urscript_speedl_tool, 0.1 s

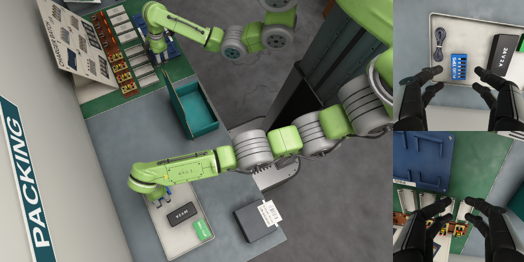R -192 980 712, -13 99 -6, 62 3 -78, 23, tips 18 -20 147, 18 20 146, -18 20 146, -18 -20 147. L -158 981 140, 0 100 0, 52 0 -86, 59, tips 18 38 146, 18 -38 146, -18 -38 146, -18 37 147. Base. Camera 1886, -1 93 36, 100 2 0

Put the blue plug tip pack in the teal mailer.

speedl(in_tool([0.000, 0.000, 0.000, 0.00, 0.00, 0.00]), a=5) # right
rq_move(208) # right
set_thumb([0.000, 0.000, 0.000]) # right
set_index([0.000, 0.000, 0.000]) # right
set_middle([0.000, 0.000, 0.000]) # right
set_ring([0.000, 0.000, 0.000]) # right
speedl(in_tool([-0.010, 0.004, 0.138, 0.00, 0.00, 0.00]), a=5) # left
rq_move(135) # left
set_thumb([0.000, 0.000, 0.000]) # left
set_index([0.000, 0.000, 0.000]) # left
set_middle([0.000, 0.000, 0.000]) # left
set_ring([0.000, 0.000, 0.000]) # left
set_base([0.000, 0.000, 0.00])
